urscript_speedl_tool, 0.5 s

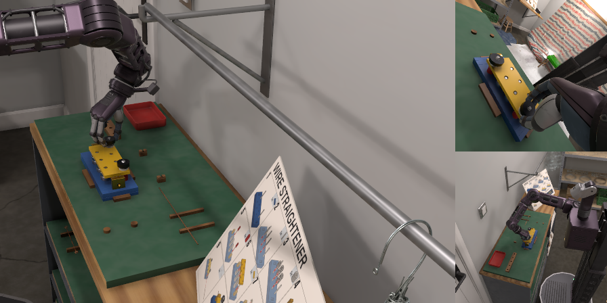R -268 755 1447, -1 100 0, -70 0 -72, 25, tips 13 21 104, 20 59 105, 5 59 105, -8 34 55, -18 33 50. Base. Camera 841, 1 47 88, 100 -3 0

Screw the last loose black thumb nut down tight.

speedl(in_tool([0.000, 0.001, 0.000, 0.01, 0.01, 1.53]), a=5)
rq_move(234)
set_thumb([0.003, 0.038, -0.011])
set_index([-0.002, -0.019, -0.005])
set_middle([-0.001, -0.019, -0.006])
set_ring([0.000, 0.002, -0.005])
set_little([0.001, 0.001, -0.003])
set_base([0.000, 0.000, 0.000])
